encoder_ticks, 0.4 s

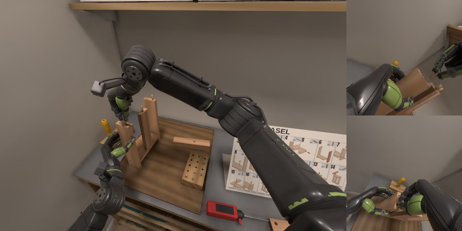R joints 86 11 -61 88 64 -86 29, 516 64 330, 1 -1 -100, 75 66 0, 0, tips 15 40 125, 24 54 125, 6 52 125, -10 41 62, -21 40 56. L joints 14 23 -43 119 134 55 -26, 524 81 226, 79 -61 0, -61 -79 0, 53, tips 15 -12 124, 20 -80 125, 4 -81 125, -12 -81 122, -27 -76 109. Torso joints 449. Base. Head -13 38. Camera 108 -19 631, 77 -17 -61, -22 -98 0
3024,2170,1350,3046,2781,1071,2373,0,15,40,125,24,54,125,6,52,125,-10,41,62,-21,40,56,2203,2310,1563,3404,3570,2668,1748,53,15,-12,124,20,-80,125,4,-81,125,-12,-81,122,-27,-76,109,449,0,0,2048,1903,2477

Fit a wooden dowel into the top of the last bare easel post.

3014,2174,1346,3051,2775,1078,2372,0,16,44,124,23,51,124,6,50,125,-11,41,61,-21,40,56,2203,2310,1563,3405,3572,2668,1749,39,20,-65,104,20,-49,116,4,-64,121,-13,-73,121,-27,-76,109,449,0,0,2048,1903,2477
